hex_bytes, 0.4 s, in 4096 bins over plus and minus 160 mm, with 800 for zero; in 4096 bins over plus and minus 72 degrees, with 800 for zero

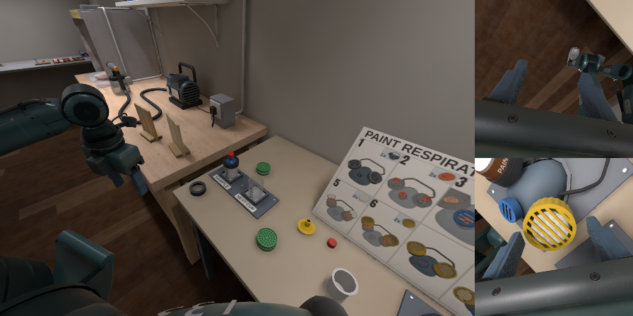R 409 409 -67, -24 93 28, 97 21 16, 80. L -266 335 312, 0 100 1, 94 0 -35, 66. Base. Head 23 38. Camera 1352, 0 62 78, 100 0 0

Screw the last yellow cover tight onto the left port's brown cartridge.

939BC57837BD7906A045980080080080080080066D800800800800800
